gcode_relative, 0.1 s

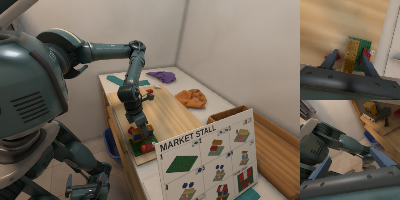R 191 -40 781, -48 77 -42, 87 36 -35, 110. L 380 151 888, 29 14 -95, 49 -87 2, 66. Base. Camera 413 -305 1361, -2 82 -57, 99 8 8

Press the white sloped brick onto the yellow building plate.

T2 G91 G1 X0.0 Y2.8 Z11.0 A0.0 B0.0 C1.0 S65.7
